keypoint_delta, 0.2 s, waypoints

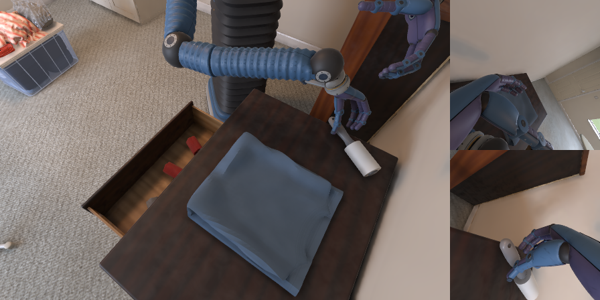R 386 605 457, 13 87 -48, 93 5 35, 51, tips 15 8 144, 23 73 142, 6 74 142, -10 75 137. L 301 272 426, -93 12 -33, -35 -41 84, 116, tips 15 27 139, 23 -111 142, 6 -111 142, -11 -112 137. Camera 1007, 1 85 52, 100 -1 0

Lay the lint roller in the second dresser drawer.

R501513493507500502494500497t500504500i500495500m500495500r500495500 L500500500
